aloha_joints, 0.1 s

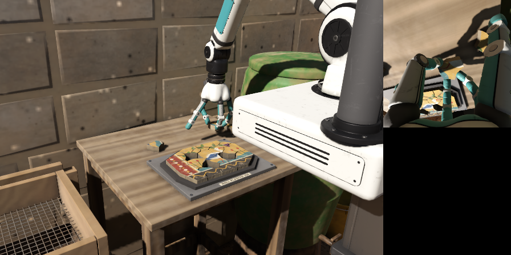R joints 10 46 101 0 32 152, 587 -88 59, 0 0 -100, -95 -31 0, 40, tips 0 -27 147, 105 -34 136, 17 23 147, -16 23 147, -107 -35 134. Torso joints 790. Base. Camera -282 618 488, 76 -53 -37, -57 -82 1
[0.168, 0.809, 1.768, 0.007, 0.560, 2.654, 0.25, 0.000, -0.027, 0.147, 0.105, -0.034, 0.136, 0.017, 0.023, 0.147, -0.016, 0.023, 0.147, -0.107, -0.035, 0.134, 0.790, 0.000, 0.000, 0.000]

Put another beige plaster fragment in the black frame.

[0.145, 0.726, 1.918, 0.007, 0.496, 2.377, 0.16, 0.000, -0.023, 0.145, 0.102, -0.033, 0.138, 0.016, 0.022, 0.146, -0.014, 0.020, 0.145, -0.105, -0.034, 0.136, 0.790, 0.000, 0.000, 0.000]
